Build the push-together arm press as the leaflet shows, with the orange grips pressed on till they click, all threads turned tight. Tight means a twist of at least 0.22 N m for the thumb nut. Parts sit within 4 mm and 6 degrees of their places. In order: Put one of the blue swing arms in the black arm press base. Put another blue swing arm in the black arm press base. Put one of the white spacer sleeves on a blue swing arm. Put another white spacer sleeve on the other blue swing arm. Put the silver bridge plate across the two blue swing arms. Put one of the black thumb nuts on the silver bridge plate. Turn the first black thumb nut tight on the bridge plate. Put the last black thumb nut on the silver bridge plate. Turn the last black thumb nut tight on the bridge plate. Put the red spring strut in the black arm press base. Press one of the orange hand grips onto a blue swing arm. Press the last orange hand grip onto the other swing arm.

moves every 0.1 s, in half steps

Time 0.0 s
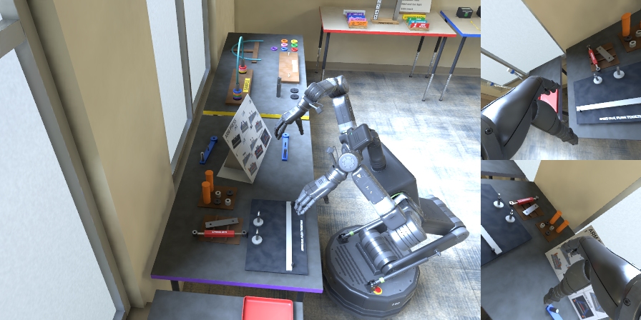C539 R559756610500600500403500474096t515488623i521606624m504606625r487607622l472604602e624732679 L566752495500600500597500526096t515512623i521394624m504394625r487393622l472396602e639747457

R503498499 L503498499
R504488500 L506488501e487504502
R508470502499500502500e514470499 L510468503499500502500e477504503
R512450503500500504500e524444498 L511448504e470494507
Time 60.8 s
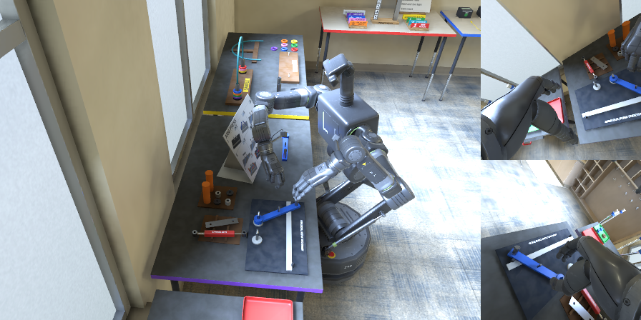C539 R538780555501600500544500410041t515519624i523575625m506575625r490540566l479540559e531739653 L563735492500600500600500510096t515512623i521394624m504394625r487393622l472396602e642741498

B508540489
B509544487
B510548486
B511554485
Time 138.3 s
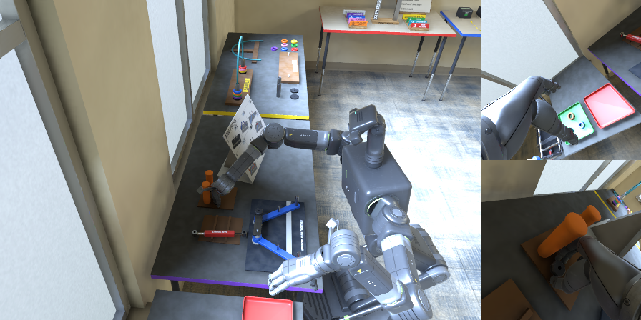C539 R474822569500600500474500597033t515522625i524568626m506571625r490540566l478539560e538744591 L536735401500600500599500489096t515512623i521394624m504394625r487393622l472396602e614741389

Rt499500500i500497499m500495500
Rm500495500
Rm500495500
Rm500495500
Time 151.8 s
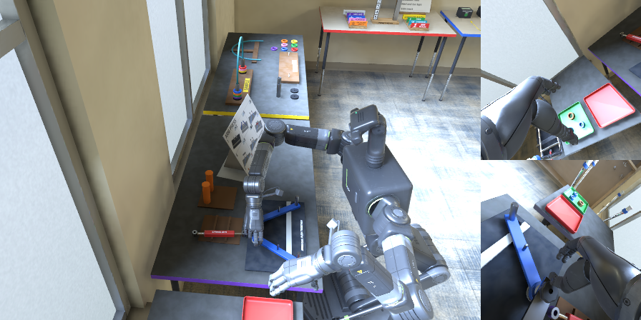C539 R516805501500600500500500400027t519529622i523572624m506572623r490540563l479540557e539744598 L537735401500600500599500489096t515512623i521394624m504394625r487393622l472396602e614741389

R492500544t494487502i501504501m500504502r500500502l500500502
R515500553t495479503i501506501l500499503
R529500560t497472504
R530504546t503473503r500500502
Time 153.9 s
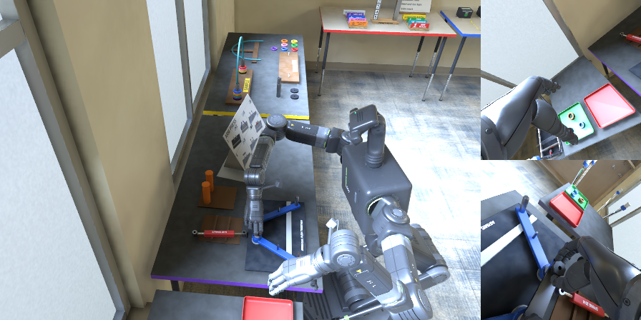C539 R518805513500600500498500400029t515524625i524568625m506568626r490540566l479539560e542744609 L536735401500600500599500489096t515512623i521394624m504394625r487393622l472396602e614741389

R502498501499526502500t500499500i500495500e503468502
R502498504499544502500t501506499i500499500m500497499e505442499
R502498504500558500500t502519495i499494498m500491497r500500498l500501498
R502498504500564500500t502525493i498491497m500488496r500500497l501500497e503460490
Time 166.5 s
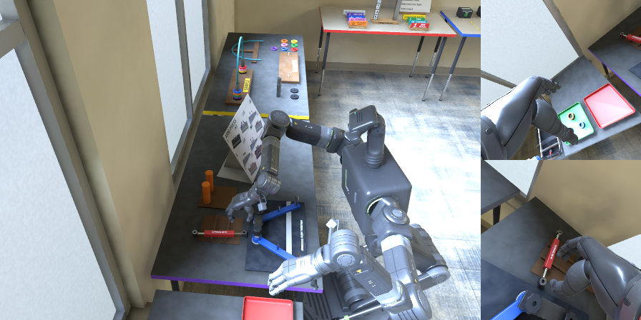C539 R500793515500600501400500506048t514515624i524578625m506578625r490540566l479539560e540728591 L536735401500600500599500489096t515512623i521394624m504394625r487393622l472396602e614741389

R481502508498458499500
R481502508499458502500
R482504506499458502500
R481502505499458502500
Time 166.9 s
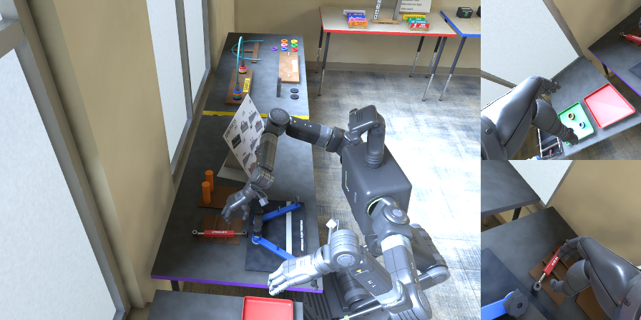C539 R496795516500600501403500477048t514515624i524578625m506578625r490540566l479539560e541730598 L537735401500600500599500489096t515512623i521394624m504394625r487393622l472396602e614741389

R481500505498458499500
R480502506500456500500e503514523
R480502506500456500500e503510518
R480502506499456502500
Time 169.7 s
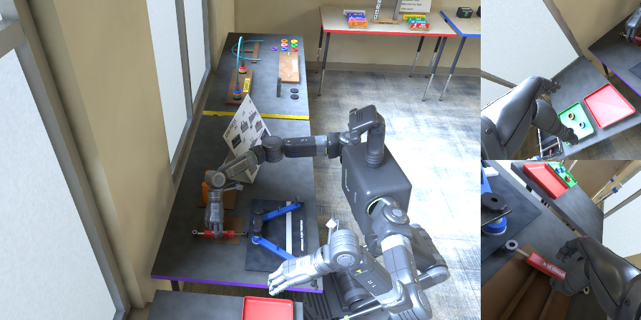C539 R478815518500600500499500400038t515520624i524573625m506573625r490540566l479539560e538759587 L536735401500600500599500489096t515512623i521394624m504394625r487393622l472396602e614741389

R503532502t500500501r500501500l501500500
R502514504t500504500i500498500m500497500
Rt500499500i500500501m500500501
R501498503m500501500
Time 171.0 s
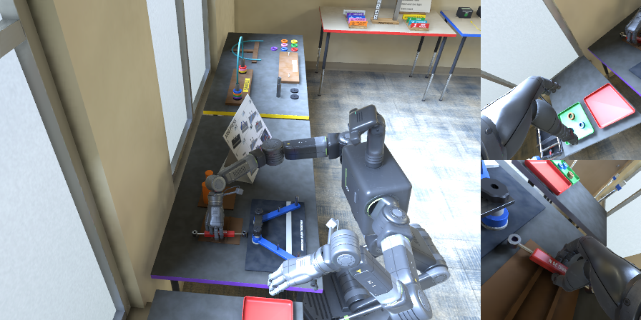C539 R478820518500600500499500400020t515528624i524563626m506563625r490541566l479539560e538762586 L536735401500600500599500489096t515512623i521394624m504394625r487393622l472396602e614741389

Rt500501500i500498500m500499500
Rt501510497i499495498m500497498r500500499l500500499
Rt502521494i498493497m500494497r500500497l500500497
Rt502525492i498490496m500491496
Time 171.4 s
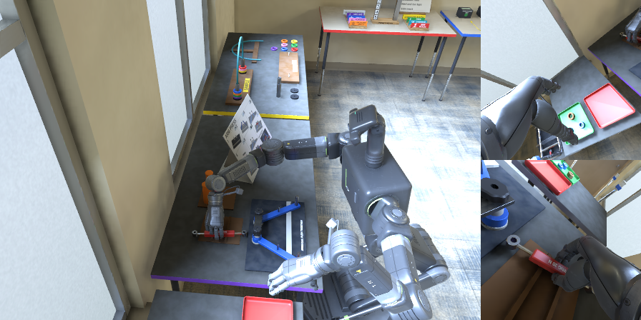C539 R478820519500600500499500400017t515529624i524561626m506562625r490541565l479539558e538762586 L536735401500600500599500489096t515512623i521394624m504394625r487393622l472396602e614741389

Rt502523492i498489496r500500497l500500497
R502486501i498488496m499490496r500500497l500500498
R502468501l501501498
R502440501r500500497l501501498
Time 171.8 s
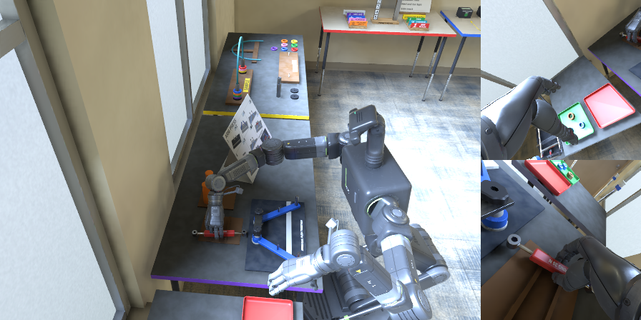C539 R478819518500600500499500400016t515530624i524561626m506562625r490540562l479540555e538761587 L536735401500600500599500489096t515512623i521394624m504394625r487393622l472396602e614741389

R503416502e495454509
R511398502500506500500t502522493r500500497l500500498e497442521
R521392503500514500500e501438538
R536400503500526500500r499501498l500500498
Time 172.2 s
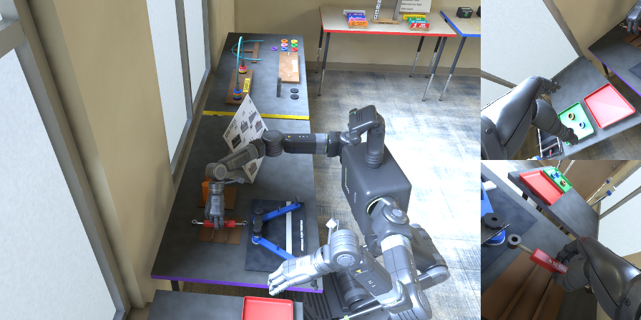C539 R480801518500600501495501400016t515530624i524561626m506562625r491540558l479540553e537751592 L536735401500600500599500489096t515512623i521394624m504394625r487393622l472396602e614741389

R546418505500534500500
R555444505500540500500
R560466506498542499500r500501499l500501499
R560480506498544499500e522452553
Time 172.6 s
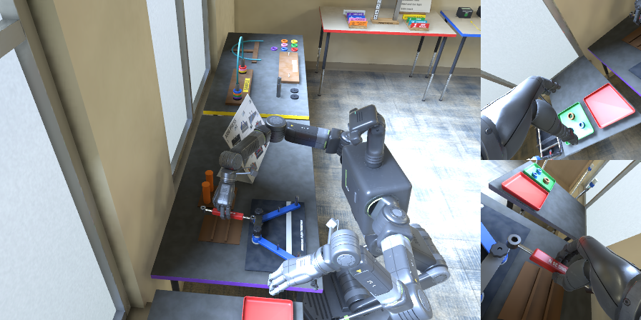C539 R489789519499600501470500404016t515530624i524561626m506562625r490541557l479541551e541742605 L537735401500600500599500489096t515512623i521394624m504394625r487393622l472396602e614741389

R559490503498544499500
R558496505499542497500r500501499l500501500
R558502505499542497500
R557504506501542498500
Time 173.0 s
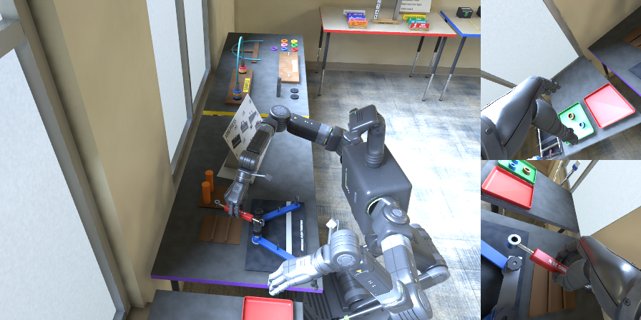C539 R500788520500600500445500417016t515530624i524561626m506562625r490542556l478542551e544733612 L537735401500600500599500489096t515512623i521394624m504394625r487393622l472396602e614741389

R556504504500544500500
R558506505500544500500
R558506505500544500500
R558506505500544500500
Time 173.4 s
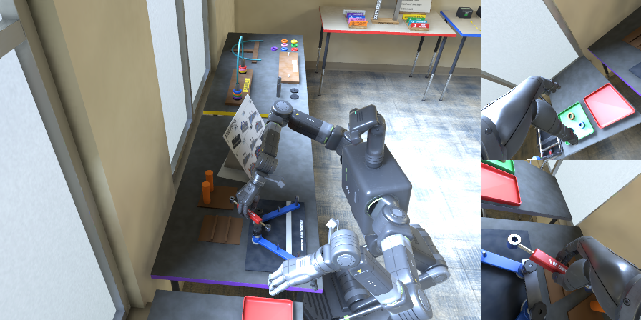C539 R511790521500600501423500436016t515530624i524561626m506562625r490543556l478542551e546728613 L537735401500600500599500489096t515512623i521394624m504394625r487393622l472396602e614741389

R558506505500544500500e497482482
R558506505498544499500e495482474
R558506505498542499500
R558508505501542498500
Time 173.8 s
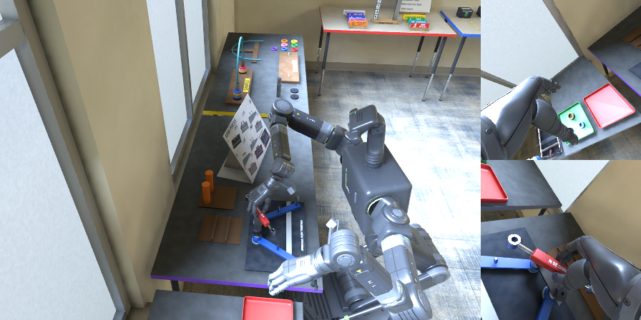C539 R522792521500600500408500460016t515530624i524561626m506562625r490543556l478542551e545725609 L537735401500600500599500489096t515512623i521394624m504394625r487393622l472396602e614741389

R556506504501542498500
R558508505501544498500
R558508505500544500500
R558518505500542500500e486498438
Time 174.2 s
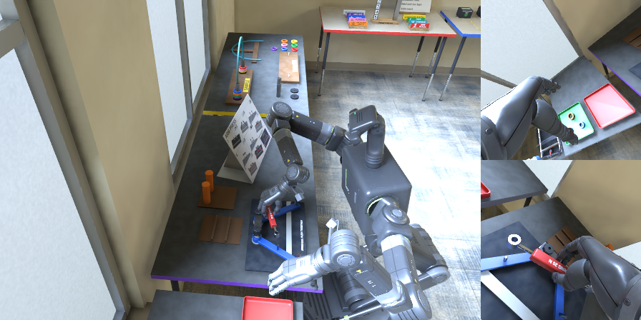C539 R533794522500600500401500488016t515530624i524561626m506562625r490543556l478542551e543724600 L536735401500600500599500489096t515512623i521394624m504394625r487393622l472396602e614741389

R553532504500540500500e484506437
R542546504501532498500e485518440
R526552504501520498500
R512542503
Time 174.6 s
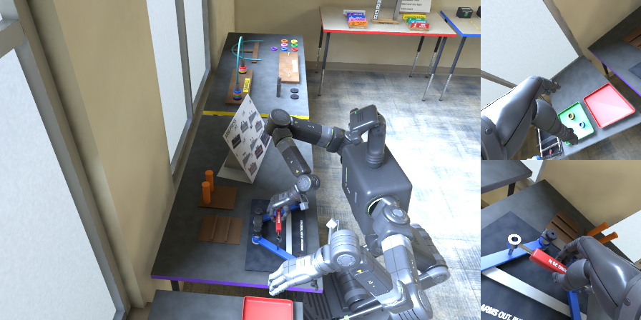C539 R541802522501600501400501510016t515530624i524561626m506562625r490543556l478542551e540727590 L537735401500600500599500489096t515512623i521394624m504394625r487393622l472396602e614741389

hold
hold
R502496501
hold
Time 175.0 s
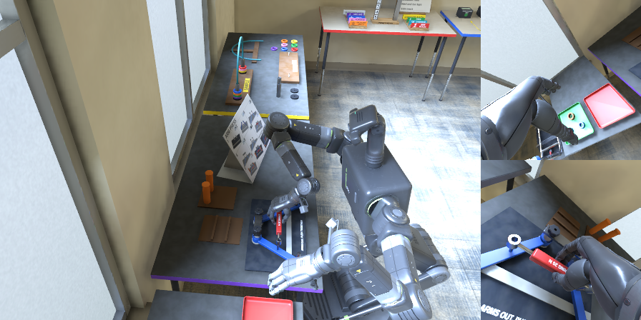C539 R541805522501600501401501510016t515530624i524561626m506562625r490543556l478542551e540729589 L537735402500600500599500489096t515512623i521394624m504394625r487393622l472396602e614741390

hold
R501498503499500502500
R502500504
R503506507499502502500
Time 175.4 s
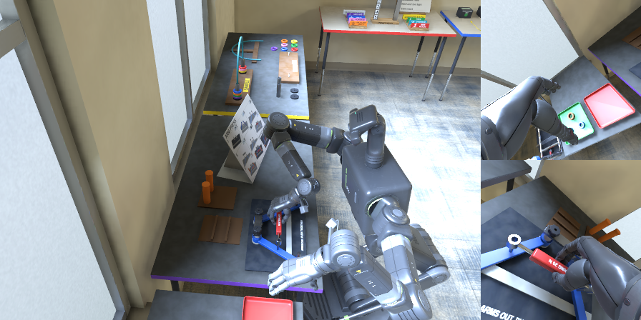C539 R541805522500600500401500510016t515530624i524561626m506562625r490543556l478542551e539729589 L536735401500600500599500489096t515512623i521394624m504394625r487393622l472396602e614741389

R504510505
R502512504500502500500
R502514501
R501516503
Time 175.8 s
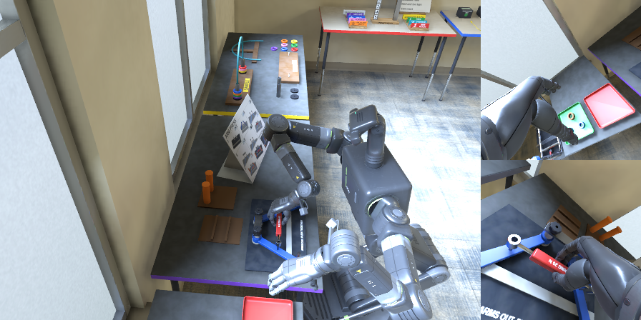C539 R541808523500600500401500512016t515530624i524561626m506562625r490543556l478542551e539731588 L536735401500600500599500489096t515512623i521394624m504394625r487393622l472396602e614741389

R502512501
hold
hold
hold
R501510503
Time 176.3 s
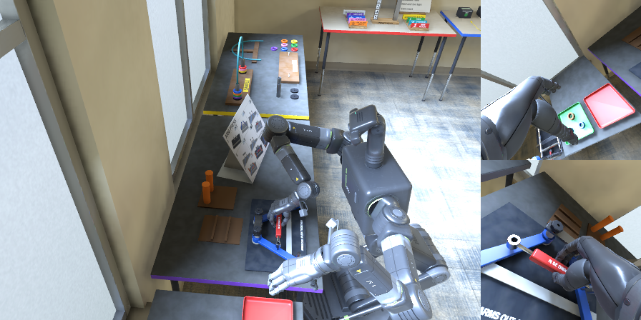C539 R541810523500600500401500512016t515530624i524562626m506562625r490543556l478542551e539732588 L536735401500600500599500489096t515512623i521394624m504394625r487393622l472396602e614741390

R501522503
R502528501
R502524501
R503514502
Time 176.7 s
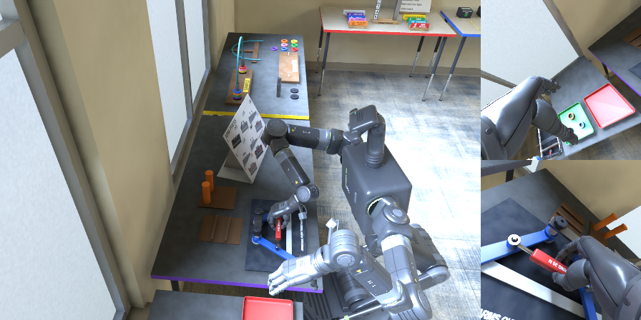C539 R541815523500600500401500512016t515530624i524562626m506562625r490543556l478542551e538736587 L536735401500600500599500489096t515512623i521394624m504394625r487393622l472396602e614741390

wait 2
R501500503t502517495i499490497m500492497
Rt501506499i500497499m500497499
Rt500499500i500501500m500501500
Rt500499500i499502500
Rt500499500i499502500m500502500
R502496501t500498500i500502500m500503500
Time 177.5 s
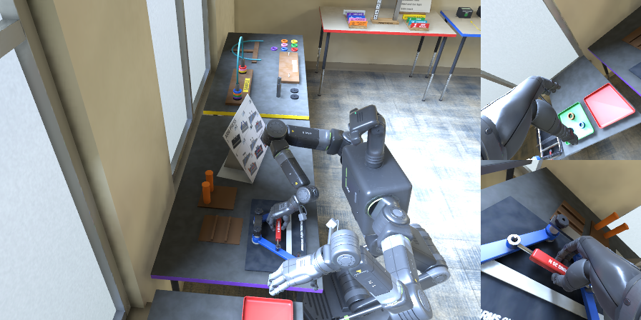C539 R541816523500600500401500512021t515528625i523564626m506564625r490543556l478542551e538737587 L536735401500600500599500489096t515512623i521394624m504394625r487393622l472396602e614741389

R502480501t500495500i500507500m500506500r500499501l500499501e503482499
R501460503t500490500i500511500m500510500r500497503l500500503e506468506
R499442506t500489500i500513500m500512500r500498506l500499504e509458517
R491434511l501498506e511458528
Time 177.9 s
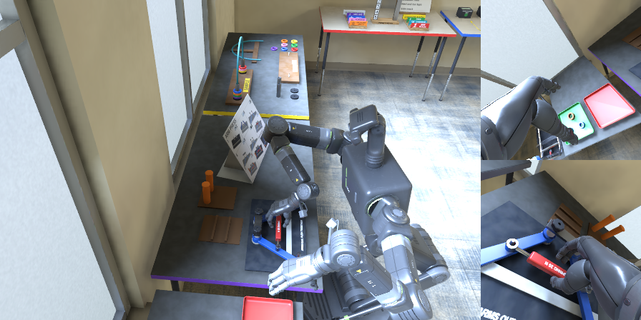C539 R541810523500600500401500511040t515519625i523575626m506574625r490540559l478542554e539732588 L536735401500600500599500489096t515512623i521394624m504394625r487393622l472396602e614741389

R470432531500498500500r500500503e519456558
R448434551500496500500r500500502l500500502
R430448570500494500500r500500502l500500502
R417460579500494500500r500500502
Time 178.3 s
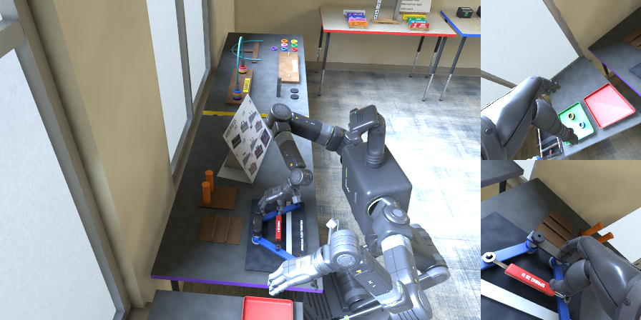C539 R532798531500600500400500509049t515515625i524579626m506578625r490540563l478540558e544725603 L536735401500600500599500489096t515512623i521394624m504394625r487393622l472396602e614741390

R413468583499494502500i500499500r500500502l501499502e544496606
R413470583499494502500r500500502e546500593
R413472583499492502500e547502584
R413474586500492500500
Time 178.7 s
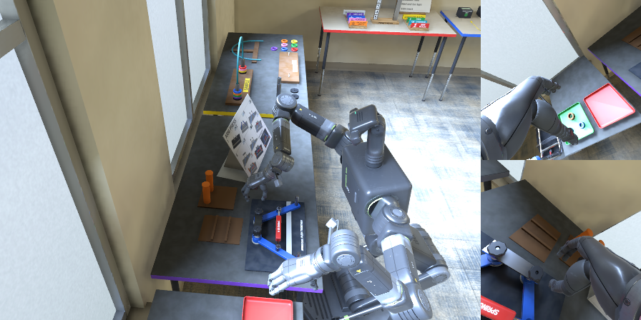C539 R515792547500600500400500505048t515515625i524578626m506578625r490540566l479539560e552725622 L536735401500600500599500489096t515512623i521394624m504394625r487393622l472396602e614741389

R414472584500492500500
R412472585500494500500
R413472583501494503500
R413472583501494503500e523506528
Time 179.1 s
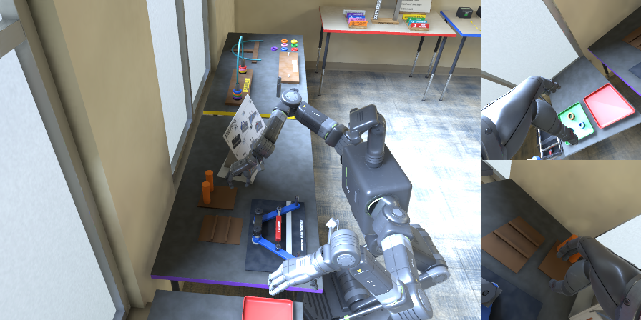C539 R498787563501600500400501500048t515515625i524578626m506578625r490540566l479539560e559727633 L536735402500600500599500489096t515512623i521394624m504394625r487393622l472396602e614741389

R414472584499492502500e516506519
R412472585499492502500e512504514
R413476586500494500500
R415478582502494501500
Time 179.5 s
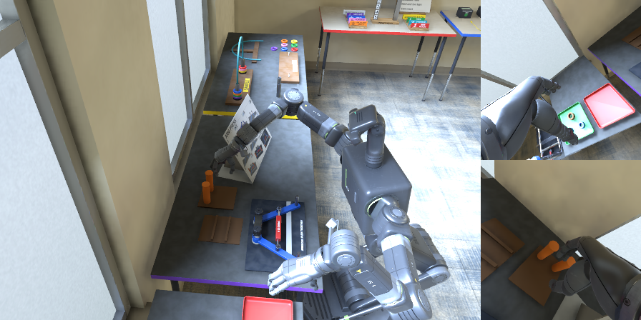C539 R480782578500600500400500495048t515515625i524578626m506578625r490540566l479539560e561728636 L536735401500600500599500489096t515512623i521394624m504394625r487393622l472396602e614741389

R421490576502494501500
R429504567501494503500
R452524548
R472534530499498502500
